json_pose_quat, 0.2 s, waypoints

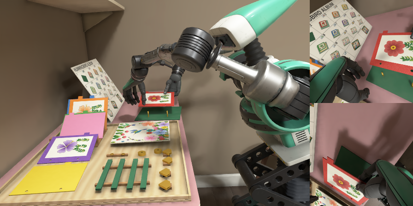R 447 -409 82, 36 90 -24, 13 -30 -94, 0, tips 16 42 124, 22 53 126, 5 52 125, -13 50 121, -28 48 109. L 561 -214 99, -15 -15 -98, -68 74 -1, 31, tips 15 -24 124, 21 -70 126, 4 -70 125, -12 -70 121, -28 -72 109. Base. Camera 451 898 385, 4 -97 -26, -100 -2 -7
{"right": {"position": [0.447, -0.409, 0.082], "rotation": [0.587, -0.786, 0.059, -0.186], "gripper": 0.000, "thumb": [0.016, 0.042, 0.124], "index": [0.022, 0.053, 0.126], "middle": [0.005, 0.052, 0.125], "ring": [-0.013, 0.050, 0.121], "little": [-0.028, 0.048, 0.109]}, "left": {"position": [0.561, -0.214, 0.099], "rotation": [0.097, 0.361, -0.926, 0.041], "gripper": 0.031, "thumb": [0.015, -0.024, 0.124], "index": [0.021, -0.070, 0.126], "middle": [0.004, -0.070, 0.125], "ring": [-0.012, -0.070, 0.121], "little": [-0.028, -0.072, 0.109]}, "base": [0.000, 0.000, 0.000]}

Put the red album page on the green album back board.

{"right": {"position": [0.446, -0.410, 0.079], "rotation": [0.583, -0.789, 0.063, -0.183], "thumb": [0.019, 0.082, 0.100], "index": [0.018, 0.024, 0.111], "middle": [0.005, 0.045, 0.121], "ring": [-0.012, 0.048, 0.120], "little": [-0.028, 0.047, 0.109]}, "left": {"position": [0.562, -0.215, 0.098], "rotation": [0.099, 0.364, -0.925, 0.043], "little": [-0.027, -0.072, 0.109]}}
